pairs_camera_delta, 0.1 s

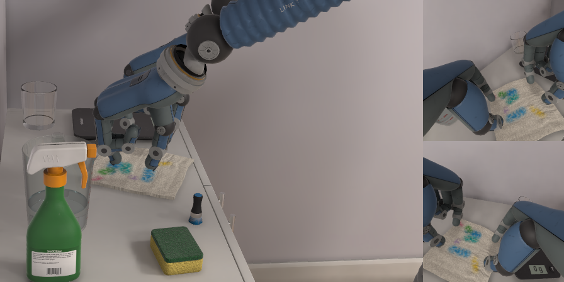R -132 -23 1494, -10 98 16, -99 -12 10, 25, tips 27 39 198, 27 111 200, 11 70 119, -18 64 106. L -151 29 1363, -5 83 55, 99 12 -10, 26, tips 27 -39 198, 27 -111 200, 11 -70 120, -18 -65 106. Camera 652, 10 -91 -40

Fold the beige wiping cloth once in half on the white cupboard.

R: position x=-1 y=+7 z=+2 grip=-1 thumb thumb_x=+0 thumb_y=+0 thumb_z=+0 index index_x=+1 index_y=+0 index_z=+0 middle middle_x=+0 middle_y=+0 middle_z=+0 ring ring_x=+0 ring_y=+0 ring_z=+1 | L: position x=-1 y=+7 z=+3 grip=-1 thumb thumb_x=+0 thumb_y=-1 thumb_z=-1 index index_x=+1 index_y=+0 index_z=+0 middle middle_x=+0 middle_y=+0 middle_z=+0 ring ring_x=+0 ring_y=+0 ring_z=+0
